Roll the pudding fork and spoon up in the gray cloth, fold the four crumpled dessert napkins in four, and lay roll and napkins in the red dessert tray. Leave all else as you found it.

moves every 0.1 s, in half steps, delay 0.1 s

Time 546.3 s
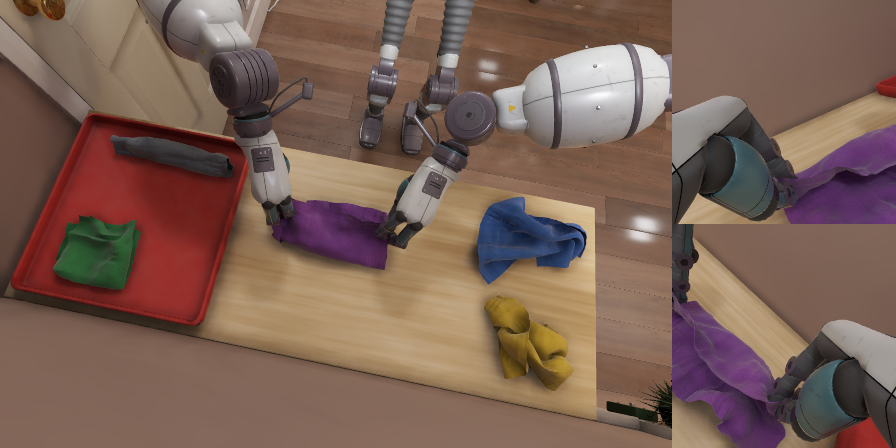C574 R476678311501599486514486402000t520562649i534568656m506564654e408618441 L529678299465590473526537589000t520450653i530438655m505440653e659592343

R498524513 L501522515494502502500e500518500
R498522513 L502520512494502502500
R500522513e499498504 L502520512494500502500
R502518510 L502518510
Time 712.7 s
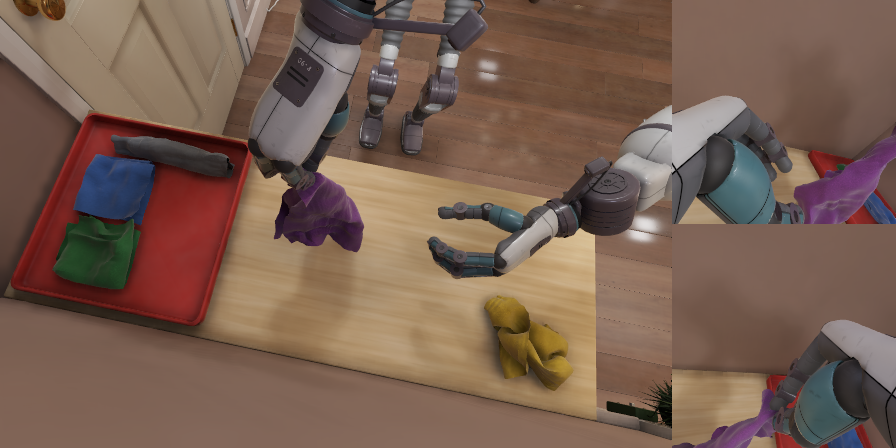C574 R491605298501600500432500427000t520550653i530564654m504557653e432552404 L549652291412534532534500594038t522471654i530413655m505412655e697624366

hold
hold
hold
hold
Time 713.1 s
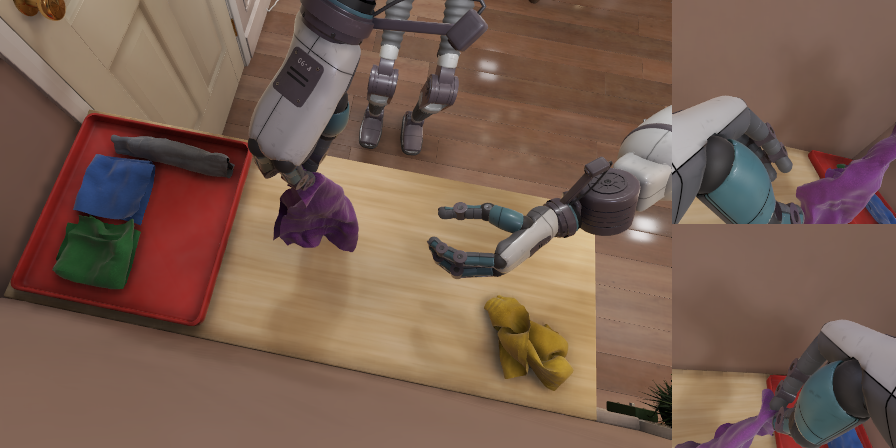C574 R491605298501600500432500427000t520550653i530564654m504557653e432552404 L549652291412534532534500594038t522471654i530413655m505412655e697624366

hold
hold
hold
hold
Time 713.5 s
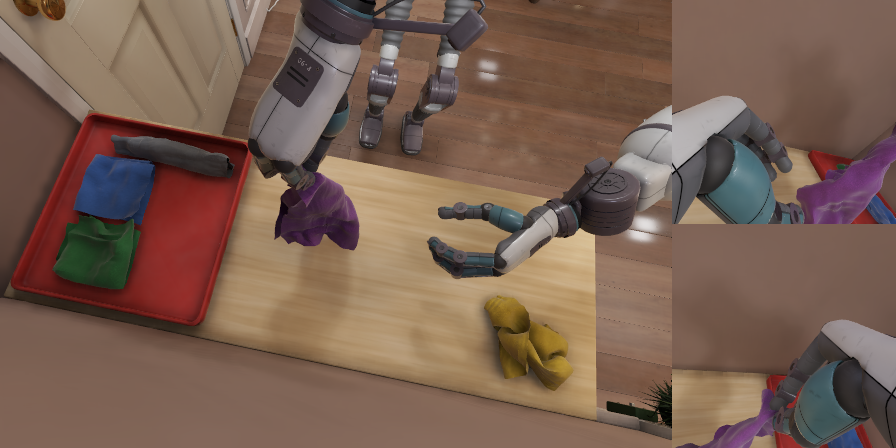C574 R491605298501600500432500427000t520550653i530564654m504557653e432552404 L549652291412534532534500594038t522471654i530413655m505412655e697624366

hold
hold
hold
hold
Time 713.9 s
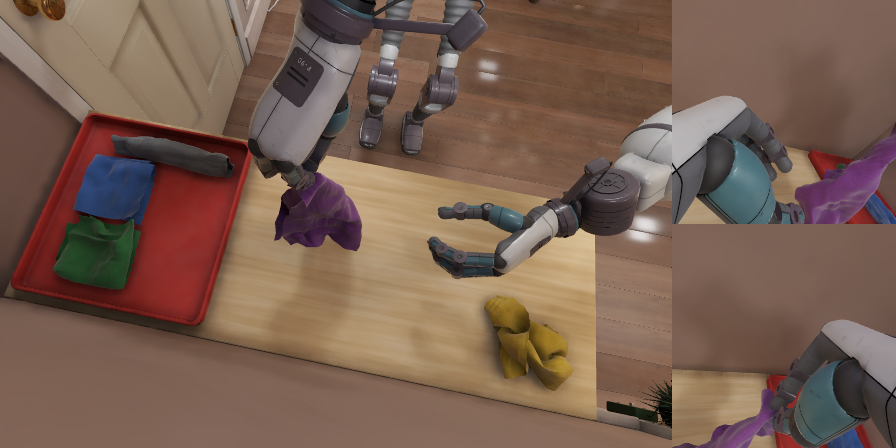C574 R491605298501600500432500427000t520550653i530564654m504557653e432552404 L549652291412534532534500594038t522471654i530413655m505412655e697624366

hold
hold
hold
hold
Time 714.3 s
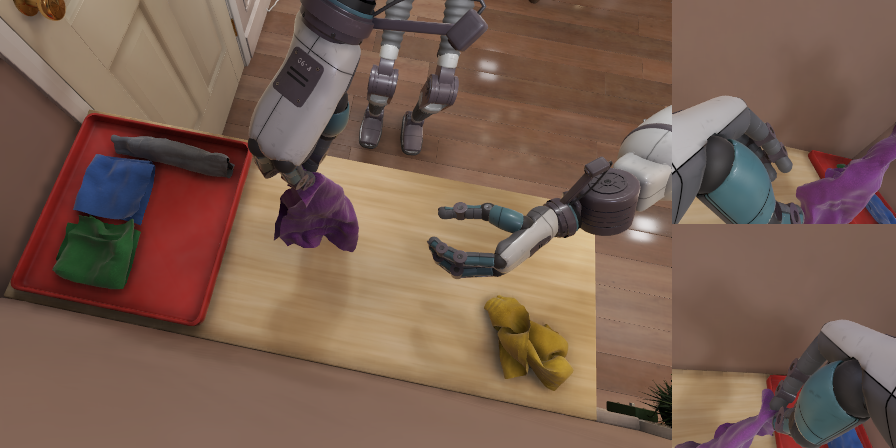C574 R491605298501600500432500427000t520550653i530564654m504557653e432552404 L549652291412534532534500594038t522471654i530413655m505412655e697624366

hold
hold
hold
hold
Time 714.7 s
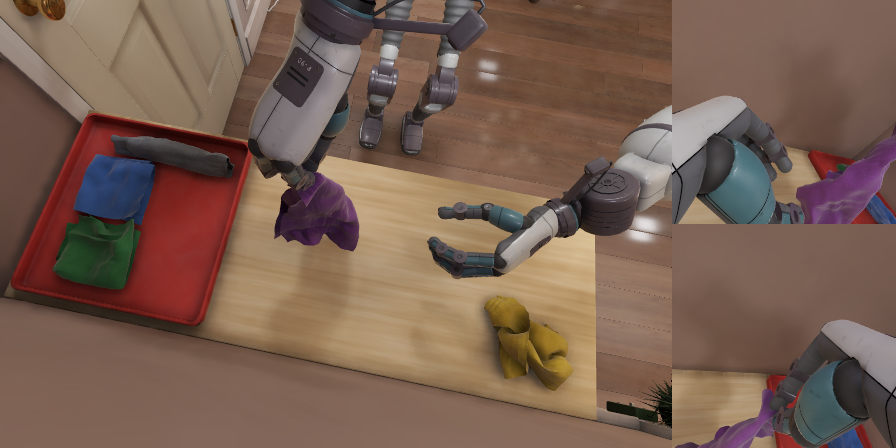C574 R491605298501600500432500427000t520550653i530564654m504557653e432552404 L549652291412534532534500594038t522471654i530413655m505412655e697624366

hold
hold
hold
hold
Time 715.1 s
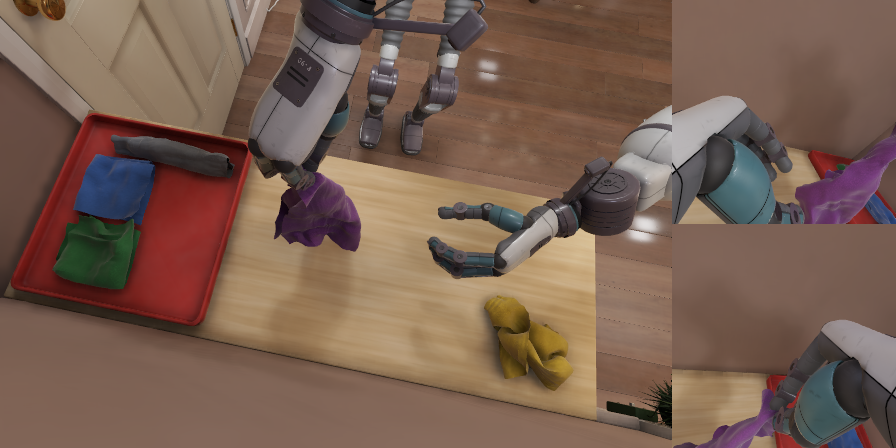C574 R491605298501600500432500427000t520550653i530564654m504557653e432552404 L549652291412534532534500594038t522471654i530413655m505412655e697624366

hold
hold
hold
hold
hold
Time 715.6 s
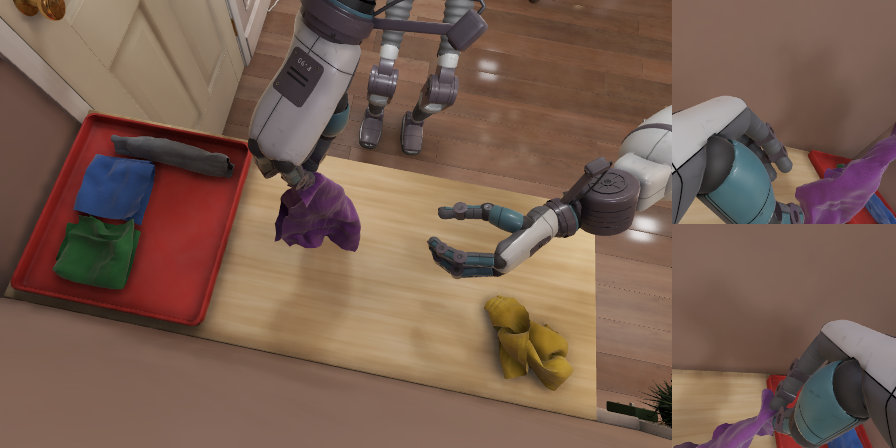C574 R491605298501600500432500427000t520550653i530564654m504557653e432552404 L549652291412534532534500594038t522471654i530413655m505412655e697624366

hold
R500500500500494500500
R499500498500488500500
R499500498500484500500
R501500497500482500500
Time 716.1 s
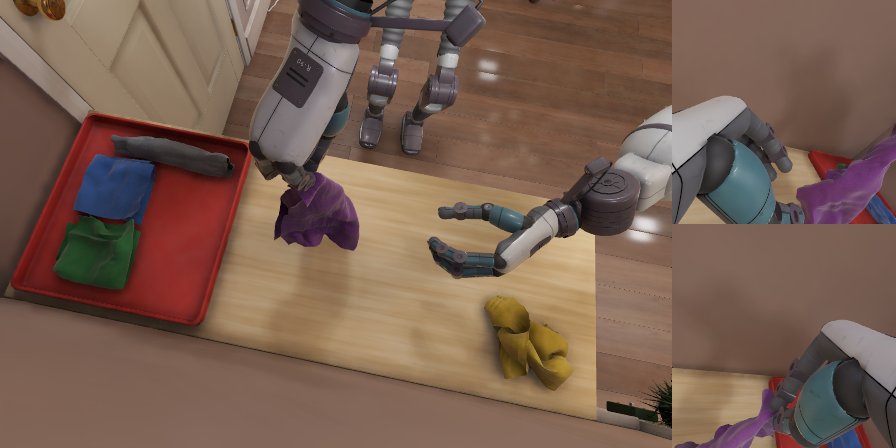C574 R491605297500600500436500424000t520550653i530564654m504557653e432552405 L549652291412534532534500594038t522471654i530413655m505412655e697624366

R501500497500478500500
R501500497500476500500
R501502497500476500500e487506516
R501502497499474498500
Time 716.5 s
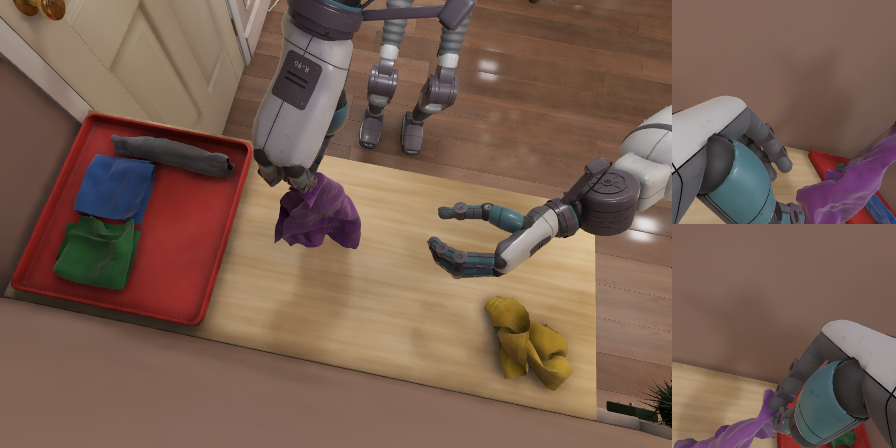C574 R492605297500600500448500415000t520550653i530564654m504557653e429554407 L549652291412534532534500594038t522471654i530413655m505412655e697624366

R503500497499472498500
R501498497499470498500
R503500497500468500500
R502500495499468498500e486512514
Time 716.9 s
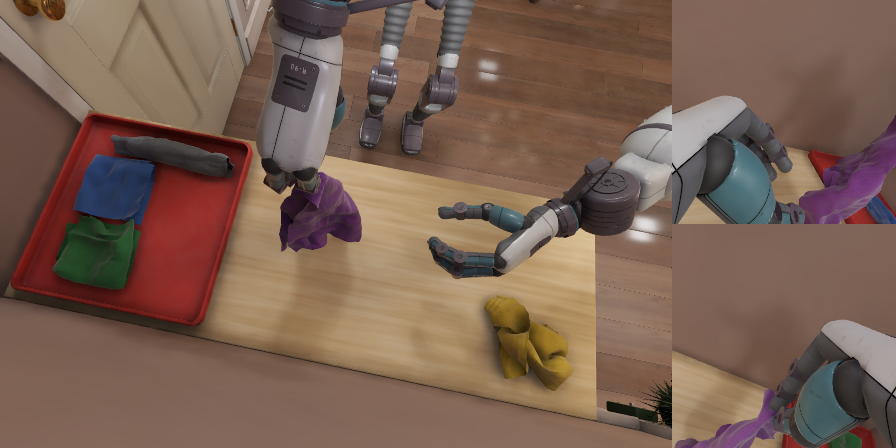C574 R492605296500600500466500406000t519550653i530564654m504557653e427556410 L549652291412534532534500594038t522471654i530413655m505412655e697624366

R502502495499468498500
R501500496499466498500
R503502497500464500500
R503500497499464498500
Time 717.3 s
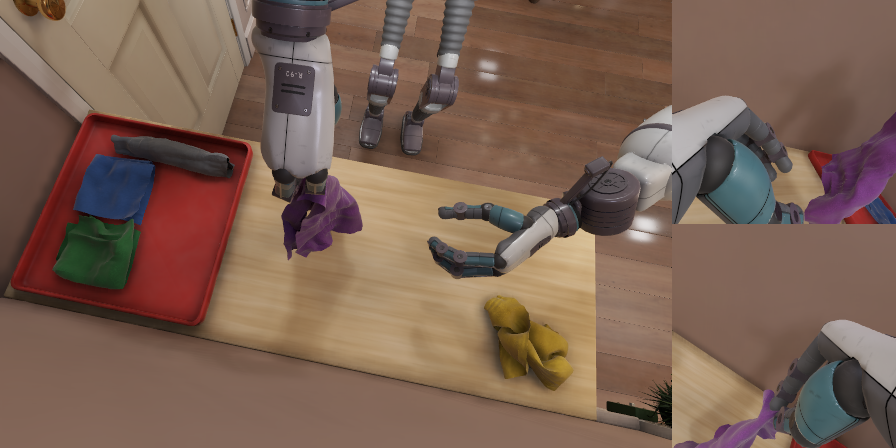C574 R493605295500600500489500401000t519550652i530564654m504557653e424559412 L549652291412534532534500594038t522471654i530413655m505412655e697624366

R503500497499464498500e491512510
R501500496499464498500
R503498497500464500500
R503500497500464500500t507532485
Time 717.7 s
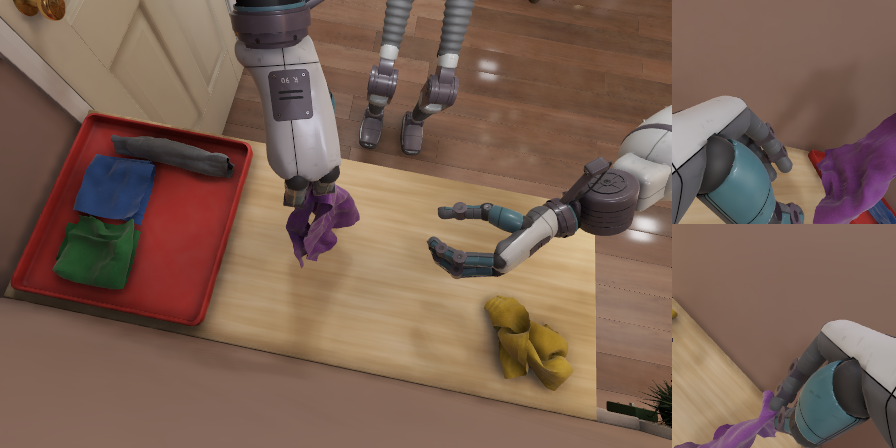C574 R493605295500600500514500401000t518551652i530564654m504556653e422562413 L549652291412534532534500594038t522471654i530413655m505412655e697624366

R502500495499464498500
R502502495499464498500
R502500495499464498500e501514491
R503500497502464499500
